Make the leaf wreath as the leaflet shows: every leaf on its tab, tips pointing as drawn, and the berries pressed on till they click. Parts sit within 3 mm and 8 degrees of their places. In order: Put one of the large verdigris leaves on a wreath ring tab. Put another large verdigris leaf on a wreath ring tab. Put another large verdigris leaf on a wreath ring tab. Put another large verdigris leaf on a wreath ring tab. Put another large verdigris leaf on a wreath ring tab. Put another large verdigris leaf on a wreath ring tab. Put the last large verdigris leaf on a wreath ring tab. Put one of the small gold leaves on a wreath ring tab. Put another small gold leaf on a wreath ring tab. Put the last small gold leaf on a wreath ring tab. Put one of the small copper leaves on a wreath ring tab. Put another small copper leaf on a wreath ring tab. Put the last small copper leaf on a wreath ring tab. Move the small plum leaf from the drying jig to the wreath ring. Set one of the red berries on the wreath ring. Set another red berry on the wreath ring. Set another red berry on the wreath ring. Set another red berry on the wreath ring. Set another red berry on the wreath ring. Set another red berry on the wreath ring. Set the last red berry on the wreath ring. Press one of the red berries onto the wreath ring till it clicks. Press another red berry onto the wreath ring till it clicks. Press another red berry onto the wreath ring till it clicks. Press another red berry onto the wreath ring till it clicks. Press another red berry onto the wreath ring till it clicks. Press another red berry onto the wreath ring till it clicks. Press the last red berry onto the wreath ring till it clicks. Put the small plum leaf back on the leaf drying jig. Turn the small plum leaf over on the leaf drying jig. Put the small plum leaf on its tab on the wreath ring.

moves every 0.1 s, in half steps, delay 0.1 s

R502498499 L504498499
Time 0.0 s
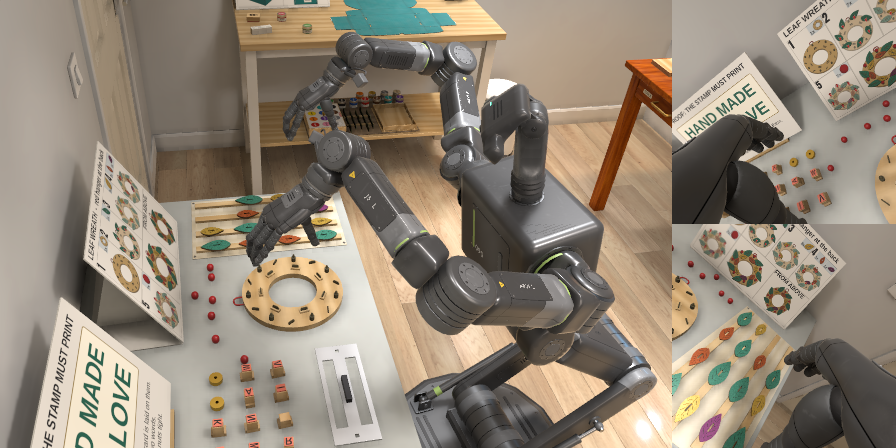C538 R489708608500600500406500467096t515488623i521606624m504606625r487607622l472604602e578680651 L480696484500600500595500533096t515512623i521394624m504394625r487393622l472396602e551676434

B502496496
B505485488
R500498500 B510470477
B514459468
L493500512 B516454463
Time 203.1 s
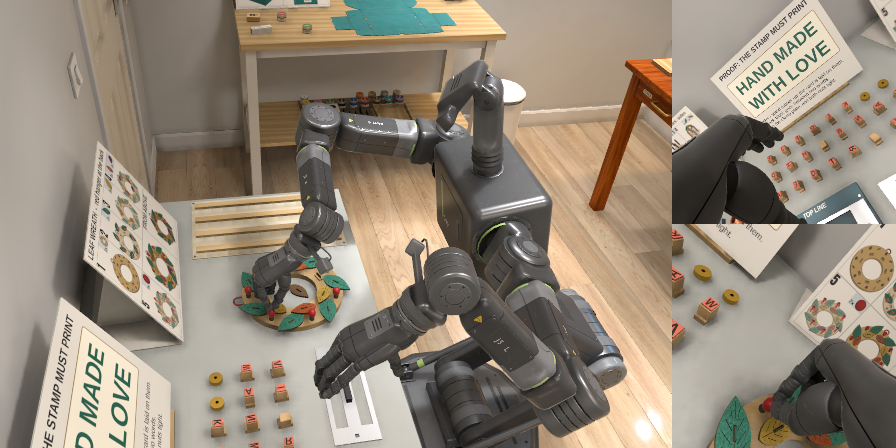C538 R471754503497600499404497472000t514541624i517552625m507544568r490541561l478541555e493694589 L514696411497600500598503518096t515512623i521394624m504394625r487393622l472396602e594703409

R502510501
R502514501i501494498
R503518503
R503522503502500499500i501493498
R505526503
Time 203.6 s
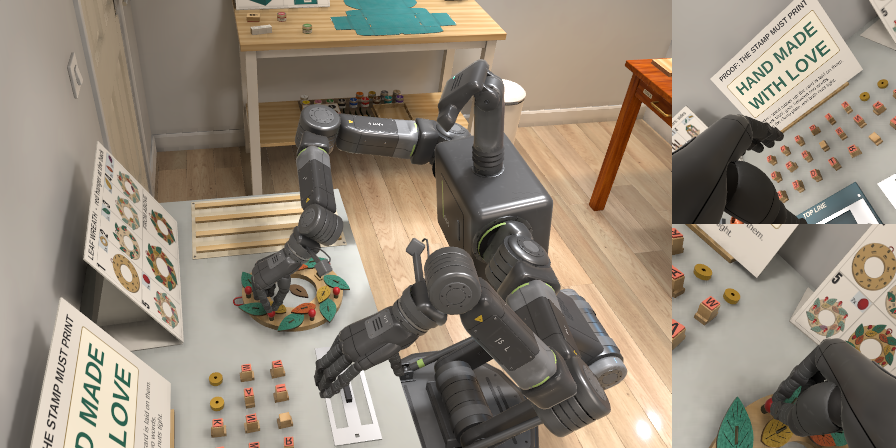C538 R471755502497600498404497472000t514541624i517551626m507544568r490541561l478541555e492696589 L515696411497600500598503518096t515512623i521394624m504394625r487393622l472396602e594703409

R505528503t501506499
R503498503501500498500t501507499i500494498
Rt501508498
Rt501506499i500496499
Rt501505498i500497499m500500501r500500501l501499501
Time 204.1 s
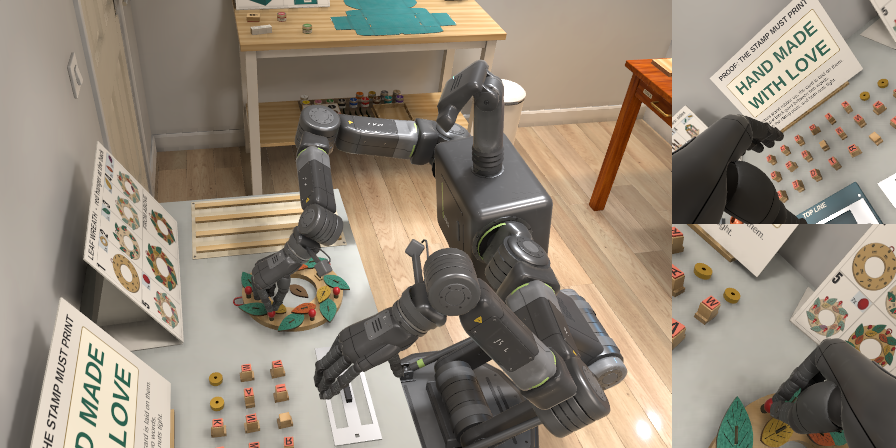C538 R471755502497600499404497472000t514540625i517550625m507544568r490541561l478541555e492696589 L514696411498600500598502518096t515512623i521394624m504394625r487393622l472396602e594703409

Ri500498499m500500502r500499502
Rm500500503r500499502l501499502
R503494503t501504499i500499500r500500502
R503480503i500501500m500500502r500500502l500500502
R495472512i500499500m500500502r500500502l500500502
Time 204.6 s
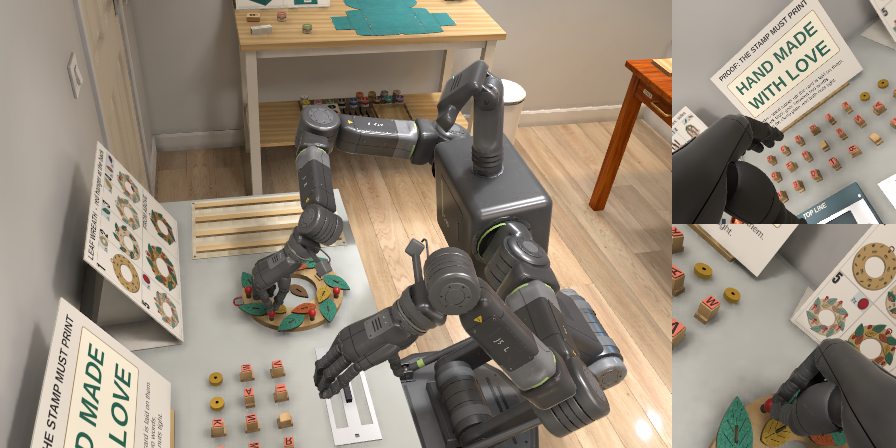C538 R471754502498600499404497472000t514539625i517550625m507544571r490541563l479539557e492696589 L514696411498600500598502518096t515512623i521394624m504394625r487393622l472396602e594703409

R481478526t501506499l500500501
R462490548t501507498i500497499
R445496570t501507498i501495498m500500498r500500498l500500499e497498561
R440500573l500500498
R449506562t501507498i501494498m500500497r500500497
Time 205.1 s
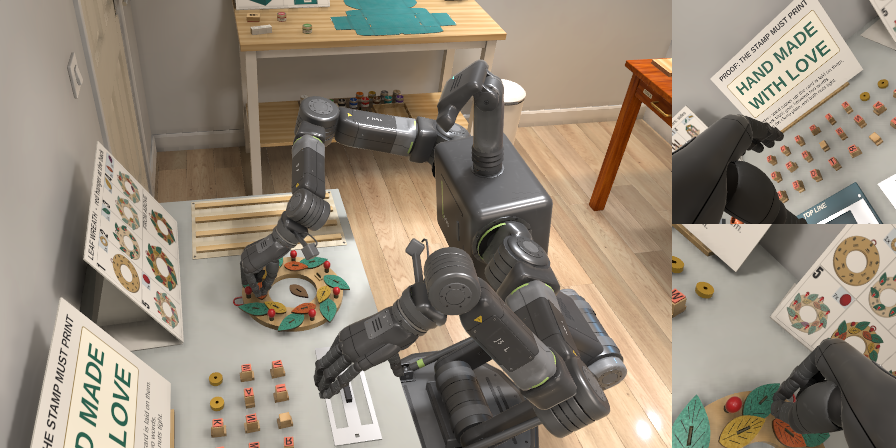C538 R463751512498600499404497472000t514541625i517552626m507544572r490541564l478539558e492695598 L514696411497600500598503518096t515512623i521394624m504394625r487393622l472396602e594703409

R468512540l501501498
R485506521m500500498r500501498
Rt501505498i501494498
Rl500500499
Ri501495498
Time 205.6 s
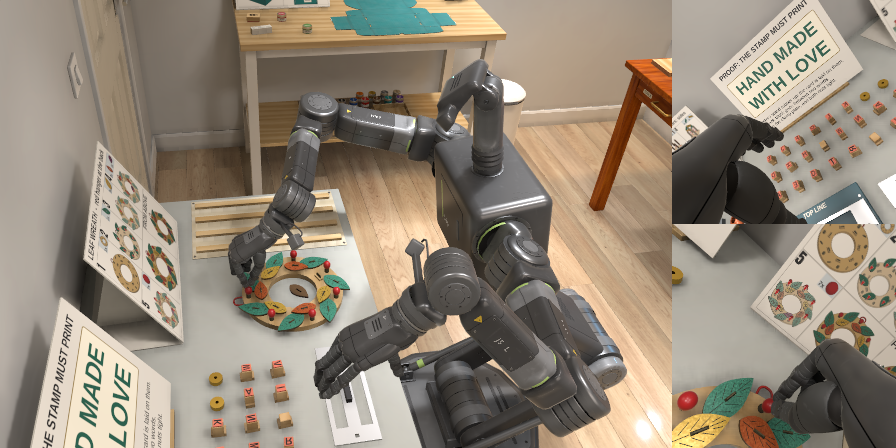C538 R457753519498600499404497472000t514541625i517552626m507544569r490541561l479540556e492696606 L514696411497600500598502518096t515512623i521394624m504394625r487393622l472396602e594703410

hold
R501502502
R501506502i501495499
R501510502m500500499
R502510501t501504498
R502512501i501495498
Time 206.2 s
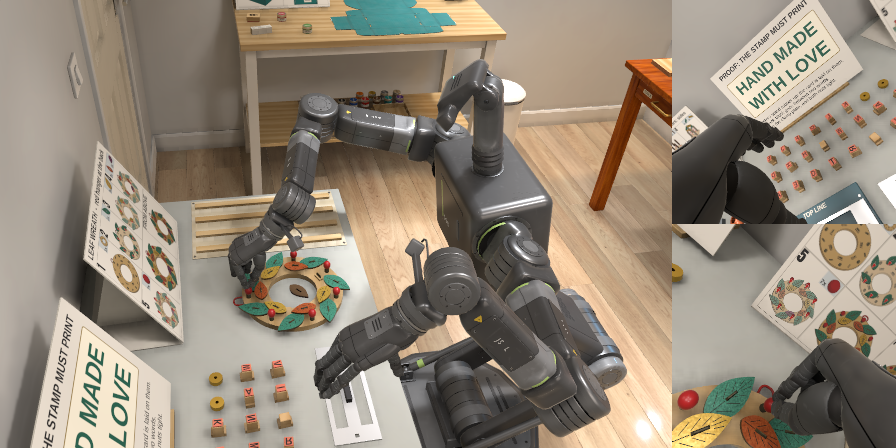C538 R457754519498600499404497472000t514541624i517552626m507544568r490541561l479540555e492697606 L514696411497600500598502518096t515512623i521394624m504394625r487393622l472396602e594703409

R502514501t502505498
R502518501
R503520503501500498500t502505500i500499500m500500501r500500501l500500501
R503524503t501505499m500500502r500499502
R504528505m500500503l501499502
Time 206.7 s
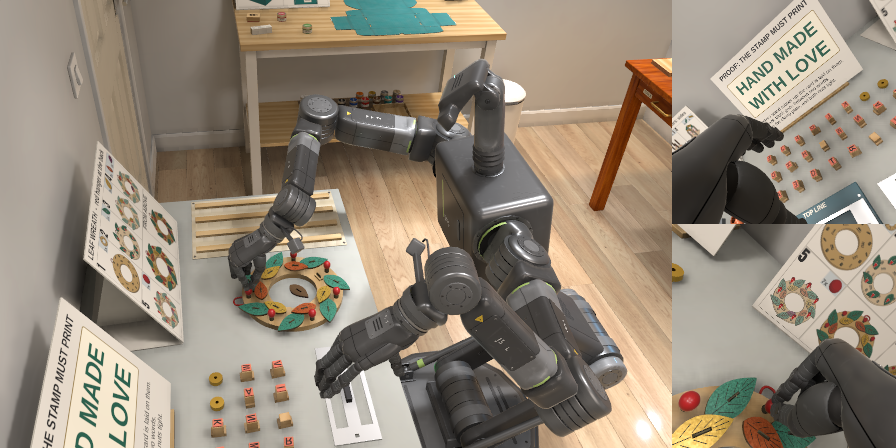C538 R457755519497600499404497472000t514540625i518550625m507544568r490541561l478540555e491698605 L515696411497600500598503518096t515512623i521394624m504394625r487393622l472396602e594703409

R501498502500500500500t502508498i501493497
R501498504m500500499r500500499l500500499
Ri500494498r500501498
Rm500500498
hold
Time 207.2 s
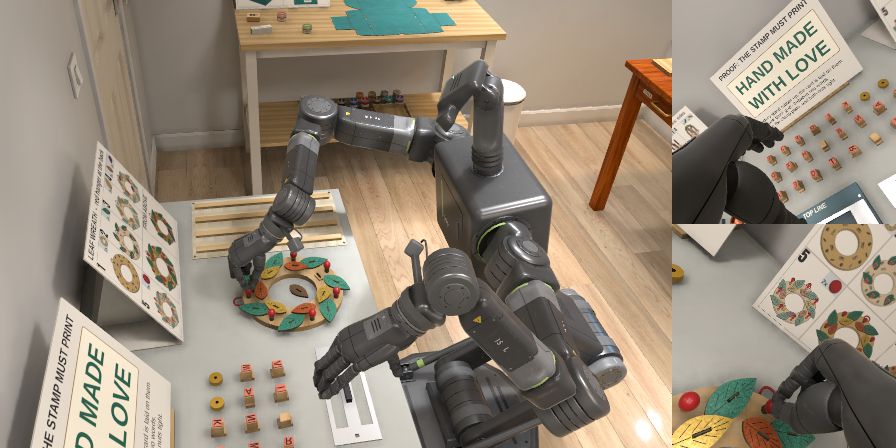C538 R457755519497600498404497472000t513541625i517551626m507544569r490541561l478540556e491698606 L514696411498600500598502518096t515512623i521394624m504394625r487393622l472396602e594703409

hold
R502488506501500498500t502506498i501495498
R502474508
R505474526t502507498i501494498
R511484547
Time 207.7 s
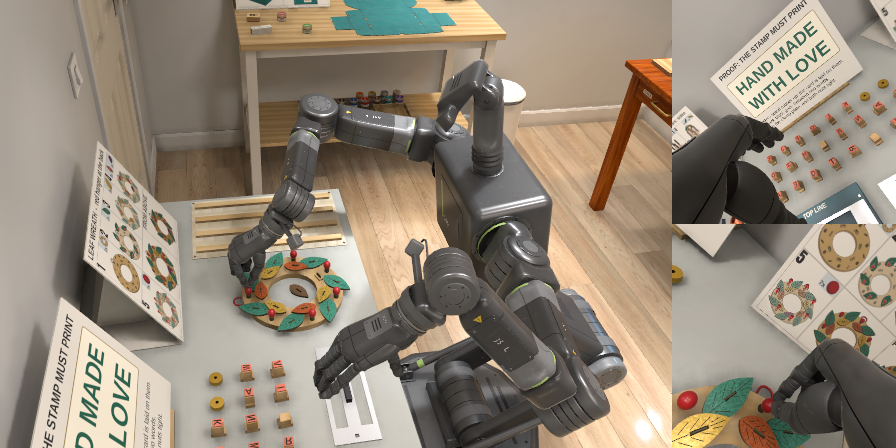C538 R457752519498600499404498472000t514542624i517552626m507544568r490541561l478540555e491697606 L514696411498600500598502518096t515512623i521394624m504394625r487393622l472396602e594703409

R516494577e512492569
R519498594r500500499e519490586
R518504591m500500499l501501499e519500582
R516510570e516510564
R508508535t502506498e509506531
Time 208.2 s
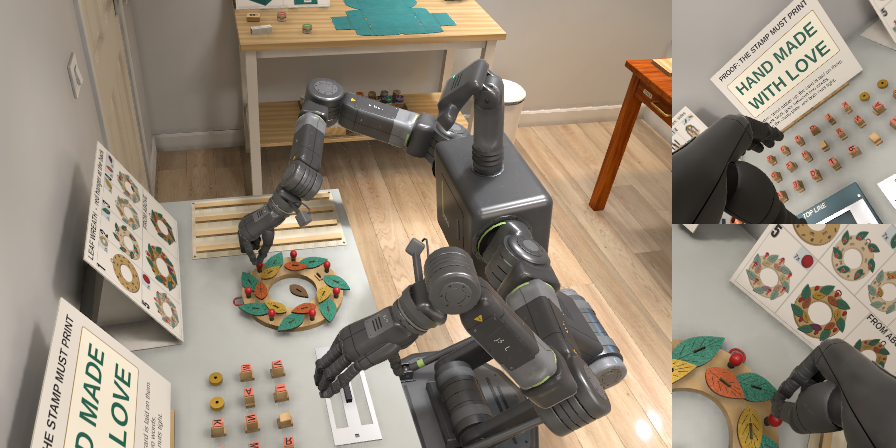C538 R461752538498600499404498472000t514542624i517552626m507544568r490541560l479540555e495695623 L514696411497600500598503518096t515512623i521394624m504394625r487393622l472396602e594703410

R504502513
Rt502505498i501495498
hold
hold
R501500502
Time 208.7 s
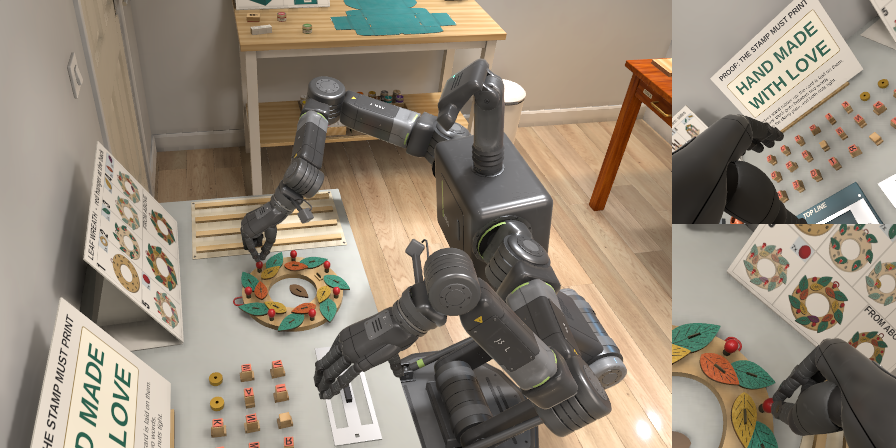C538 R461753541498600499404498472000t514542624i517552626m507544568r490541560l479541554e496696627 L514696411498600500598502519096t515512623i521394624m504394625r487393622l472396602e594703409

R501504502501500502500
R501508502t501504499
R501510502i501496499
R501512502t501504498
R501512502
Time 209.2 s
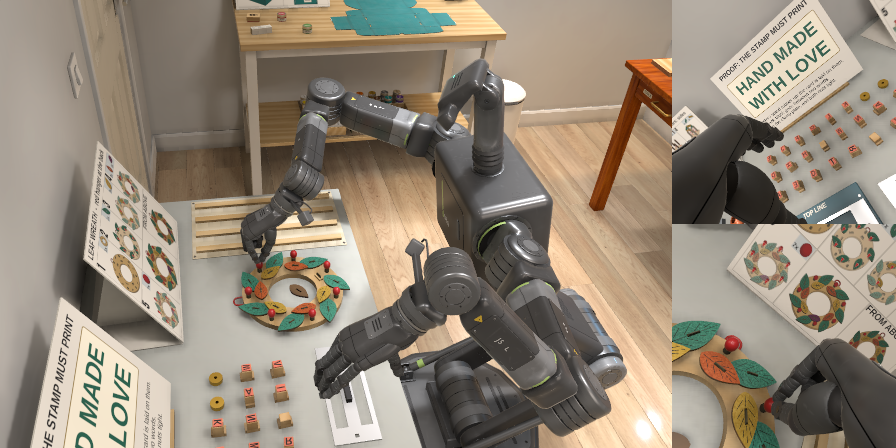C538 R461754541497600499404497472000t514541624i517552626m507544568r490541560l479541554e496697627 L514696411497600500598503518096t515512623i521394624m504394625r487393622l472396602e594702410

R502516501t502505498i501495498
R503520503
R503524503t502506499i501493498
R504526505
R499500502500500500500
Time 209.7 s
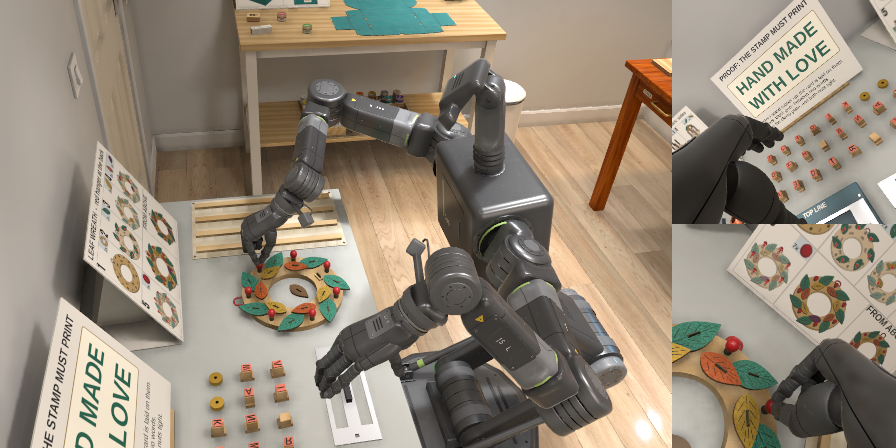C538 R461755540496600499404496472000t513541624i518551626m507544568r490541560l479541554e496698627 L515696411497600500598503518096t515512623i521394624m504394625r487393622l472396602e594702410

R501498504501500498500i500495498
hold
Rt502504500i499499500m500500501r500500501l500499501
Rt502503500i499501501m500500503r500499503l500499503
Rm500500505r500499504l500499503
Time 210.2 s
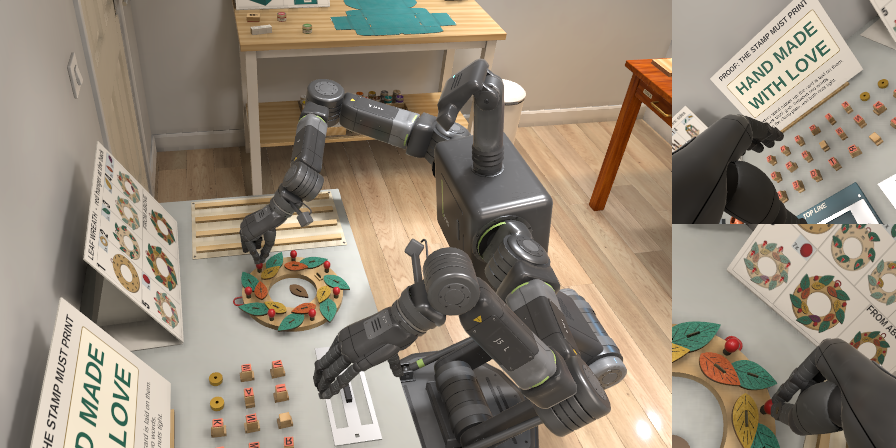C538 R460755541497600499404497472000t513540625i517550625m507543568r490541561l479540555e496698627 L514696411498600500598502518096t515512623i521394624m504394625r487393622l472396602e594703410

Rt502507498i501495498
R503490503t502507498i501493498m499500500r499500500
R503476503t502507498m500500497r500501498l500501498
R508474506500494500500i501494498
R513484509500486500500t502505499i501495499
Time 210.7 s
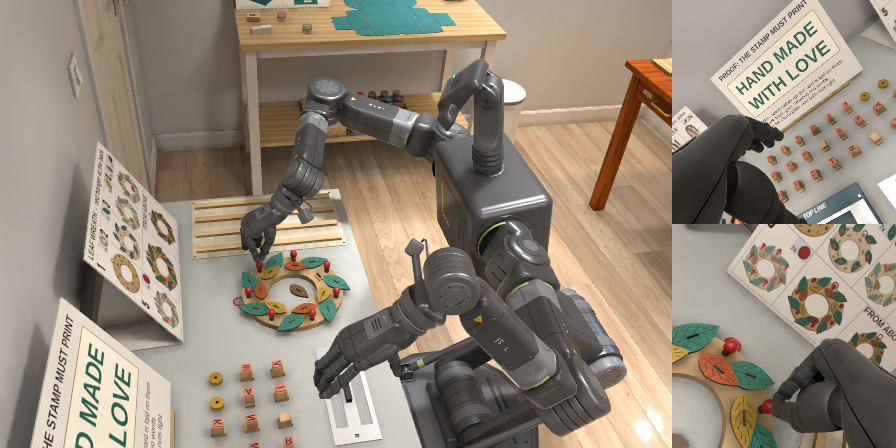C538 R461752541497600499404497472000t513541625i517552626m506543570r490541563l478540556e496697627 L514696411498600500598502518096t515512623i521394624m504394625r487393622l472396602e594703409

R523494514500474500500t502505499i500497499l501500500
R528496517500464500500m500500502r500500501l501499501
R533498520500458500500t502506498i501495498e521498544
R535498519500458500500m500500501e522502548
R535498519500458500500i501494498m500500499e522502541
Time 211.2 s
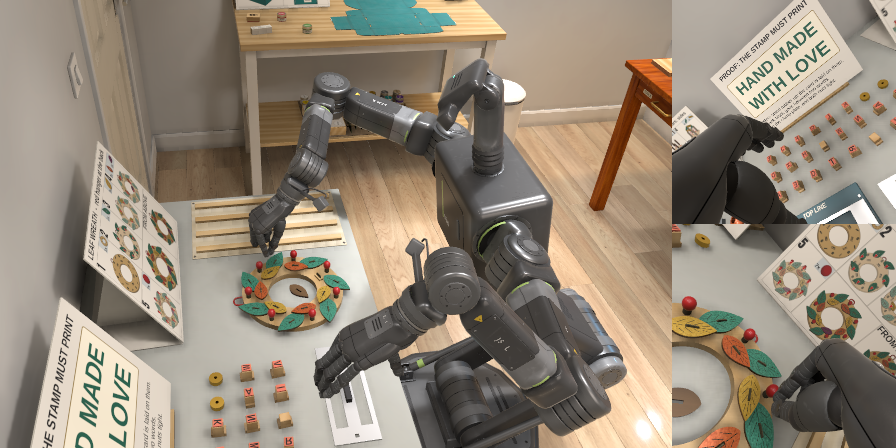C538 R467751544497600499415497448000t513542625i517552626m507543571r490541563l479539557e499697635 L514696411497600500598503518096t515512623i521394624m504394625r487393622l472396602e594702410

R535500519499458498500t502506498r499500499l500501499
R533498520499458498500m500500498r499500498
R535500521499458498500t502505498r500500498
R533498520500458500500i501495498l500500499
R535498519500458500500
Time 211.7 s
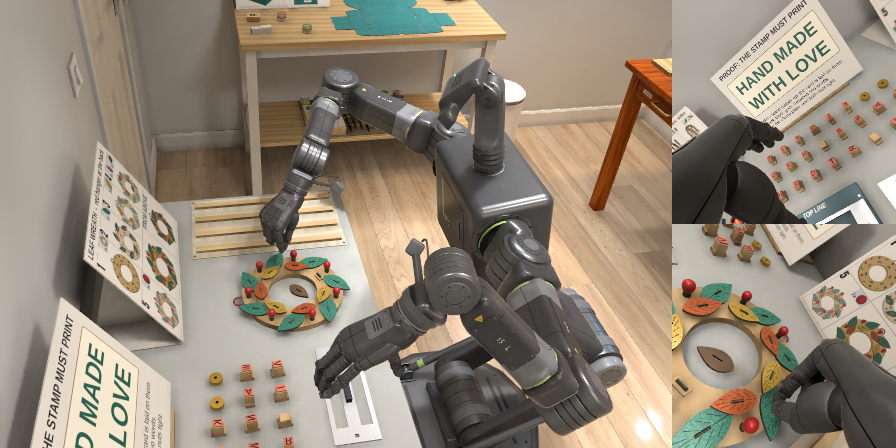C538 R475751548498600499438498421000t513542624i517552626m507543569r490541561l479540556e505698645 L514696411497600500598503518096t515512623i521394624m504394625r487393622l472396602e595702410

R530502516500462500500
R523510514500472500500
R513510511500484500500t502504498
Ri501496499
hold
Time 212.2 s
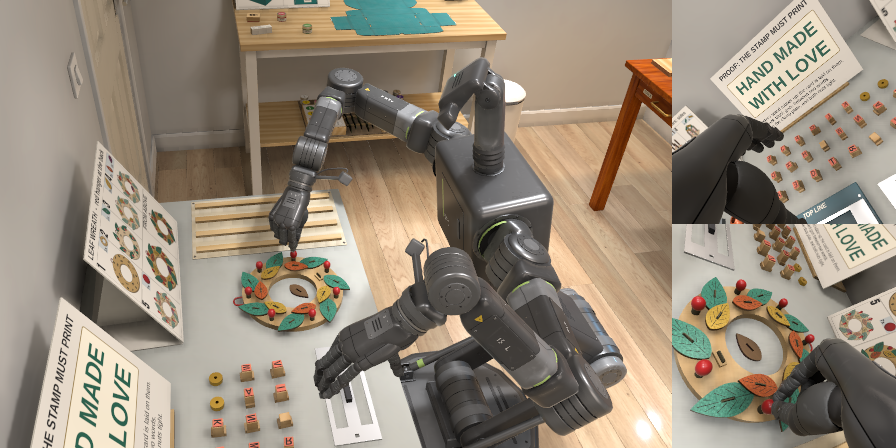C538 R480753551498600498459498409000t514541624i517552625m507543569r490541561l478540555e508701651 L514696411498600500598502518096t515512623i521394624m504394625r487393622l472396602e595702410

hold
R501500502499500498500t501504499
R502504501
R502508501
R502510501
R502512501
